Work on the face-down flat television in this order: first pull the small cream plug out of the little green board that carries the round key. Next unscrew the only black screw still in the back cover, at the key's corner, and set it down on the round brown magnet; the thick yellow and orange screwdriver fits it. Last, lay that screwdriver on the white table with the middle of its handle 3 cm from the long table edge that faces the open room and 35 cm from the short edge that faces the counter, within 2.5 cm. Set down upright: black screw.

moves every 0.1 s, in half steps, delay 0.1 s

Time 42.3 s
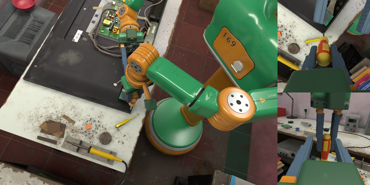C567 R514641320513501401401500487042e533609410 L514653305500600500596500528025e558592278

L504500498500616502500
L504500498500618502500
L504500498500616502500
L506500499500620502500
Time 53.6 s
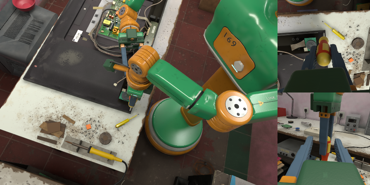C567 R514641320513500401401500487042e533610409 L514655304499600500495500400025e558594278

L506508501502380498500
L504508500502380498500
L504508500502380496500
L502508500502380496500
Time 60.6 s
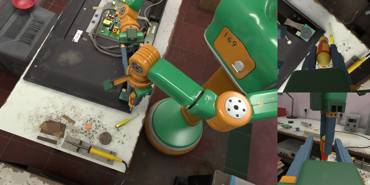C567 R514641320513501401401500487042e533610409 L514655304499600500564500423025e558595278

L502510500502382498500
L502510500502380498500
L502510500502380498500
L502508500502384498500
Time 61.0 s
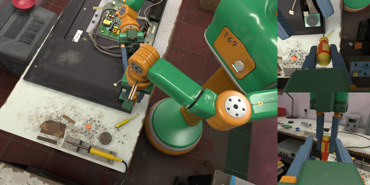C567 R514641320513501401401500487042e533610409 L514655304499600500600501497025e558595278

L500506500502402498500
L500504500502428498500
L502496500500460500500
L502488498
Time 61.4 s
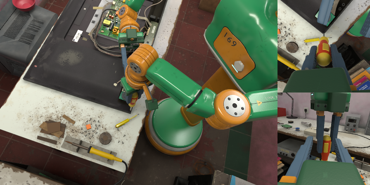C567 R514641320513501401401500487042e533610409 L513655305500600500583500556025e558595279

L504482498
L506480499
hold
hold
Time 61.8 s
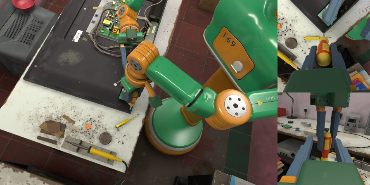C567 R514641320513500401401500487042e533609410 L513651304500600500582501557025e558594278

hold
hold
hold
hold
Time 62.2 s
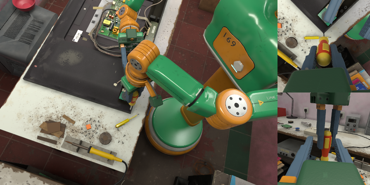C567 R514641320513501401401500487042e533609410 L513651304500600500582500558025e558594278

L504498498
hold
hold
hold
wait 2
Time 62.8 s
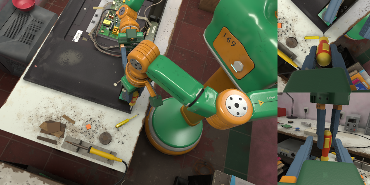C567 R514641320513501401401500487042e533609410 L513651304500600500582500558025e558594278

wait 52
L504498500502510500500
L504496500500524500500
L504492498500544500500
L504488498500566500500
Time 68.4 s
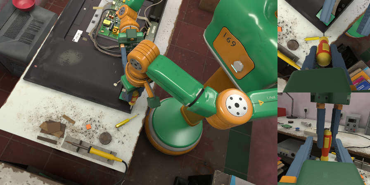C567 R514641320513501401401500487042e533609410 L513650305500600500593500537025e558593279

L504484498500586502500
L504482498500598502500
L504482498500604502500
L506484499500606502500
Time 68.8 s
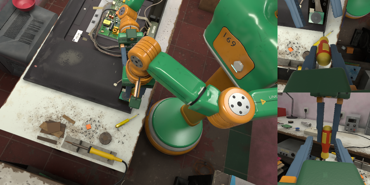C567 R514641320513501401401500487042e533609410 L514647304500600500595500468025e558591278

L506482499500608502500
L506482499500606500500
L506484499500606500500
L506486501500606502500
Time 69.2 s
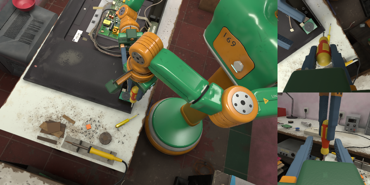C567 R514641320513500401401500487042e533609410 L514644304500600500555500416025e558589278

L506484499500606502500
L506484499500606502500
L506486499500608500500
L506486499500608500500
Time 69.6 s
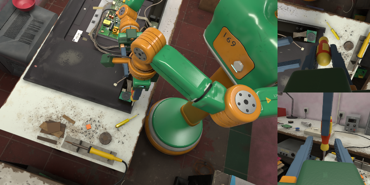C567 R514641320513501401401500487042e533609410 L515640304500600500472500404025e558588278

L506488499500606502500
L508488499500608502500
L508488499500608500500
L506488499500606500500
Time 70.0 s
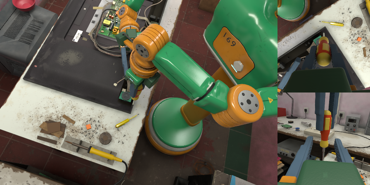C567 R514641320513501401401500487042e533609410 L515638304500600500418500442025e558587278

L506490499500606500500
L506492499500606502500
L506492499500606502500
L506492497500606500500
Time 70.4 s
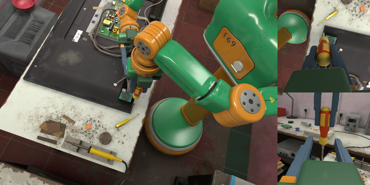C567 R514641320513500401401500487042e533609410 L515636304499600500401499515025e559586277

L506494499500608500500
L506494499500608500500
L506496499500606502500
L506496499500604502500
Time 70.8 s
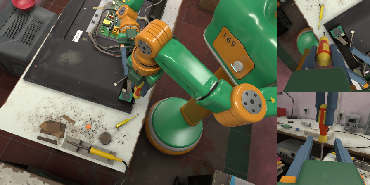C567 R514641320513500401401500487042e533609410 L516635304500600500439500579025e559585277

L504498498500594502500
L504498498498580500500
L504498500498556500500
L504498500500536500500
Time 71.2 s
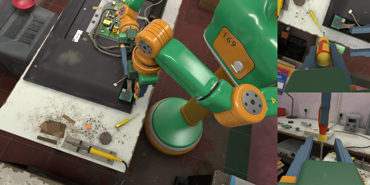C567 R514641320513501401401500487042e533609410 L516635304500600500492500600025e559585278

hold
L504500498500504500500
hold
hold
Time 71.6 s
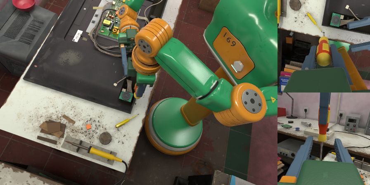C567 R514641320513501401401500487042e533609410 L516635304501600500499500600025e559585278

hold
hold
hold
hold
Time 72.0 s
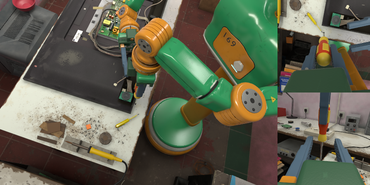C567 R514641320513501401401500487042e533609410 L516635304501600500499500600025e559585278

hold
hold
hold
hold
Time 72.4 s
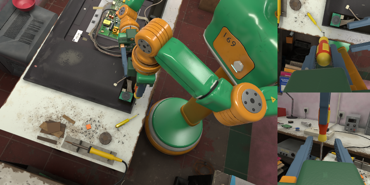C567 R514641320513501401401500487042e533609410 L516635304501600500499500600025e559585278

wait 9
R505500491
R506500481500498502495
R510500465
R512500451500500502497
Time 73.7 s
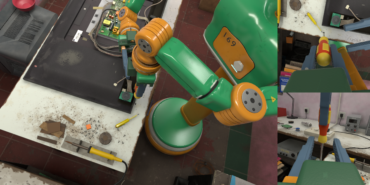C567 R514641316514500401401499486037e532611408 L516635304500600500499500600025e559585278

R512502445
R512502447
R511500459
R507500473
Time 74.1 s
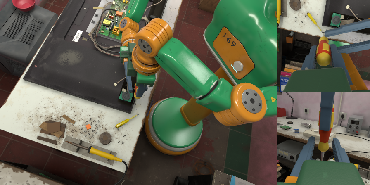C567 R516641306513500401401499487034e529615403 L516635304501600500499500600025e559585278

hold
R502500496
hold
R504498498500500500466
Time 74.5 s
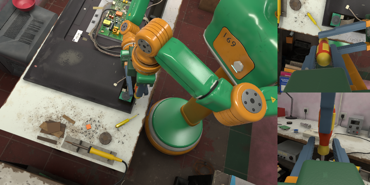C567 R516641304513500401401499487034e529616402 L516635304501600500499500600025e559585278

hold
hold
hold
hold
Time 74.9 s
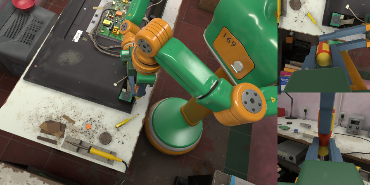C567 R516641304513500401401499487017e529616402 L516635304501600500499500600025e559585278

R504500500
hold
hold
hold
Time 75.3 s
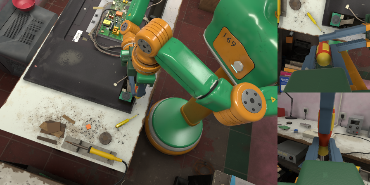C567 R516641304513500401401499487017e529616402 L516635304501600500499500600025e559585278

hold
hold
hold
L504500498500500502517
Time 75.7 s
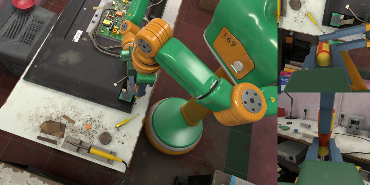C567 R516641304513500401401499487017e529616402 L516635304501600500499500600025e559585278

hold
hold
hold
L506500499
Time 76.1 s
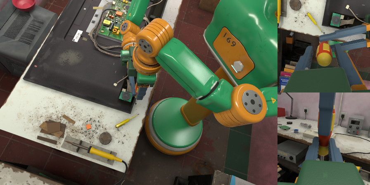C567 R517641304513500401401499487017e529616402 L516635304500600500499500600042e559585278

L514500500500500504500
L530502499501500508500
L553506498500498516497
L565520495499496526500
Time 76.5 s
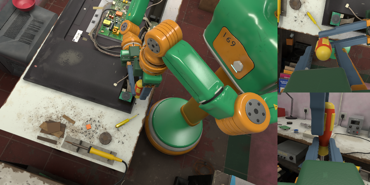C567 R516641305513500401401499487017e529616402 L521635304493600500498500600039e561586269

L555552498495492542496e530536433
L534580502496490556492e524552452
Re498498498 L515592506497488564500e513566475
L503594508499490564500
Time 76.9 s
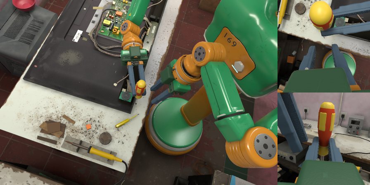C567 R517641304513500401401499487017e529615402 L528650304455589494491502600031e566596259

L483576508500492552500
L466556502500494536500
L464536496499496522500
L475522493499498512500
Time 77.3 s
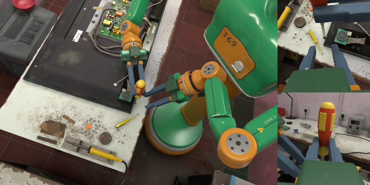C567 R516641304513500401401499487017e529615402 L522663305432572490486500599031e567608262

L487510494
L496502496500500502500
hold
hold
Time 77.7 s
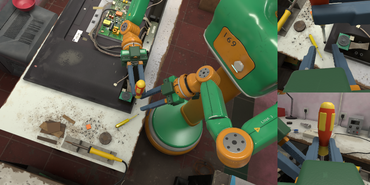C567 R517641304513500401401499487017e529615402 L521664305430571490486500599031e567609262

hold
hold
L500500500
L498500502
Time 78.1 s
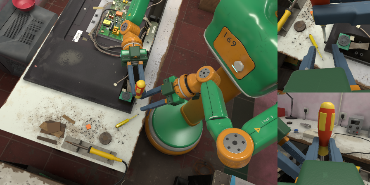C567 R516641304513500401401499487017e529615402 L520664305430571490486500599031e567609262

hold
hold
hold
hold
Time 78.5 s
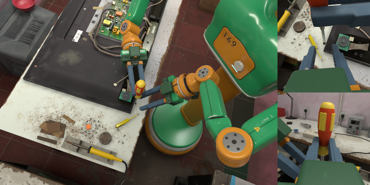C567 R516641304513500401401499487017e529615402 L520664305430571490486500599031e567609262

hold
hold
hold
hold
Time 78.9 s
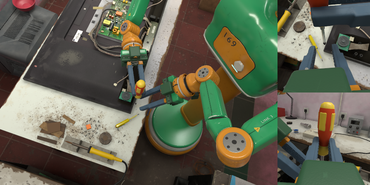C567 R517641304513500401401499487017e529615402 L520664305430571490486500599031e567609262

hold
hold
hold
hold
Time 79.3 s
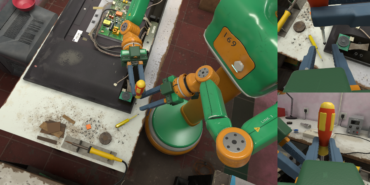C567 R517641304513500401401499487017e529615402 L520664305430571490486500599031e567609262

hold
hold
hold
hold
